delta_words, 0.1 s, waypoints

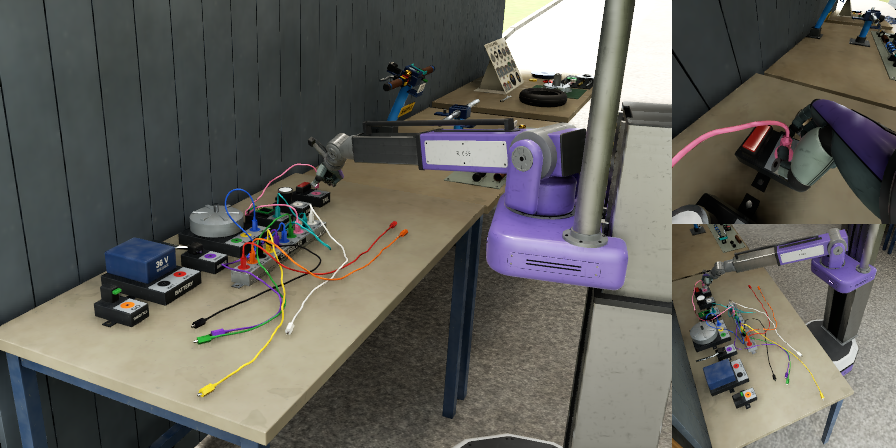R -59 746 2236, -54 83 13, 36 9 93, 0, tips 17 36 104, 19 59 104, 7 32 69, -8 29 63, -17 31 56. Base. Camera 805, 0 37 93, 100 -1 0

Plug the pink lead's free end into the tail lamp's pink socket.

R left 1 down 9 tipright 4t501510493i502490495m500501501r500500499l500500500 B501499500
